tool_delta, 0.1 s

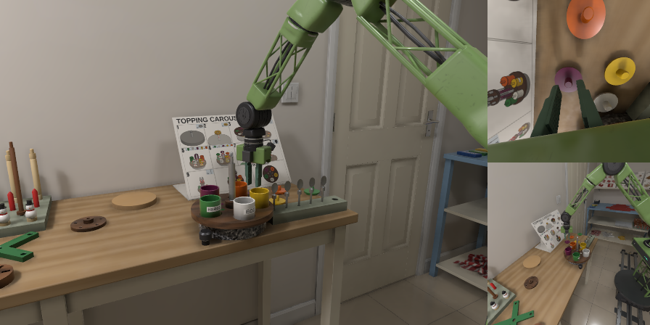R 32 335 1065, 0 100 0, 81 0 -58, 28. Base. Camera 376, 0 23 97, 100 0 0

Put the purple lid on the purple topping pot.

R500499505 B500500500
